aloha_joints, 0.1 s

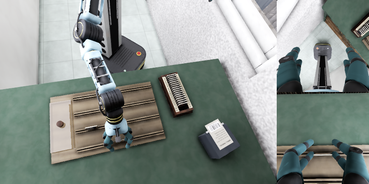R joints 28 54 4 52 34 -61 105, 512 -726 65, 41 -40 -82, -71 -71 0, 45, tips 19 -31 131, 19 30 131, -19 32 131, -19 -32 131. L joints 120 6 -99 65 -61 98 -32, 494 -4 336, 0 0 -100, 0 -100 0, 112, tips 19 66 131, 19 -66 131, -19 -66 131, -19 66 131. Torso joints 678. Base. Camera 556 -771 759, -14 38 -92, 84 54 10
[2.094, 0.109, -1.735, 1.128, -1.058, 1.704, -0.561, 1.00, 0.019, 0.066, 0.131, 0.019, -0.066, 0.131, -0.019, -0.066, 0.131, -0.019, 0.066, 0.131, 0.490, 0.936, 0.070, 0.912, 0.599, -1.060, 1.831, 0.40, 0.019, -0.031, 0.131, 0.019, 0.030, 0.131, -0.019, 0.032, 0.131, -0.019, -0.032, 0.131, 0.678, 0.000, 0.000, 0.000]

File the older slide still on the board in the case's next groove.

[2.094, 0.109, -1.735, 1.127, -1.058, 1.704, -0.561, 1.00, 0.019, 0.066, 0.131, 0.019, -0.066, 0.131, -0.019, -0.066, 0.131, -0.019, 0.066, 0.131, 0.490, 0.936, 0.070, 0.911, 0.599, -1.059, 1.831, 0.40, 0.019, -0.031, 0.131, 0.019, 0.031, 0.131, -0.019, 0.031, 0.131, -0.019, -0.031, 0.132, 0.678, 0.000, 0.000, 0.000]
